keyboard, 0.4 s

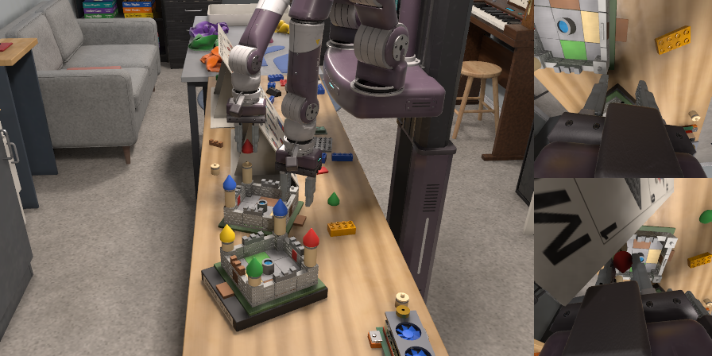R -51 605 1264, 0 100 0, 100 0 -6, 30. L 70 655 1092, 0 100 0, 92 0 -40, 48. Base. Camera 770, 0 48 88, 100 0 0

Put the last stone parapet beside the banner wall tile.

R> a3 f6 x30
